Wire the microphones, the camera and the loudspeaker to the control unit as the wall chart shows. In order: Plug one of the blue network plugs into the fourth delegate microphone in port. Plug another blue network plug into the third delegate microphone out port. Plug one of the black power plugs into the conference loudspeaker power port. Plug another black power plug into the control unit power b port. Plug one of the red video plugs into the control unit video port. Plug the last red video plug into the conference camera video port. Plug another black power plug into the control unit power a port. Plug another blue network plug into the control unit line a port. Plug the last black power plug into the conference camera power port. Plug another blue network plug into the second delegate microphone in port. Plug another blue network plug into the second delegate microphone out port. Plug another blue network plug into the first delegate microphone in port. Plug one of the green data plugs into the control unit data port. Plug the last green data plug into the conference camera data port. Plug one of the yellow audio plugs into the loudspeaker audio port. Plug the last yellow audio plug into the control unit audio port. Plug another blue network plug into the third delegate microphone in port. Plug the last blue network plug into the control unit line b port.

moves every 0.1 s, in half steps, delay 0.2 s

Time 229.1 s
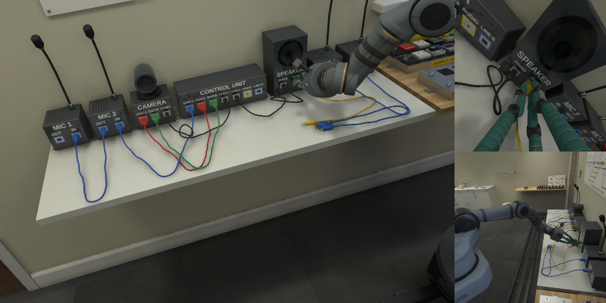C538 R551645512478545586489411544014e603567431

hold
hold
R500500500
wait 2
R505476485500496500500
R512456470500490500500
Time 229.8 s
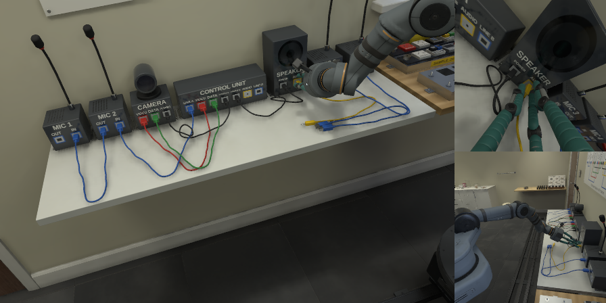C538 R552645512478545586489411544022e603567431

R520458460500480500500
R526476457502470499500
R529488458502464499500
R529490458500462500500
R527492459500462500500
